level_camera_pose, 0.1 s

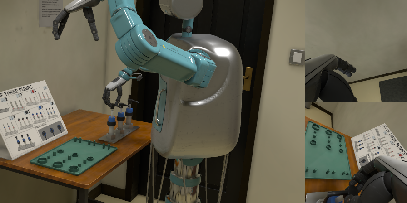R -160 568 2024, 0 100 0, -89 0 -45, 18, tips 15 29 124, 22 63 126, 4 62 125. L -221 156 1294, 0 100 0, 99 0 11, 96, tips 15 12 123, 21 -106 124, 4 -106 125. Base. Camera 761, 2 26 97, 100 -7 0
R460642756500600500411500455018t500500500i500500500m500500500 L445539573500600500599500511096t500500500i500500500m500500500 B500500500

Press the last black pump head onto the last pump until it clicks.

R460643756500600500412500453004t503530487i497478491m501490496 L445539574
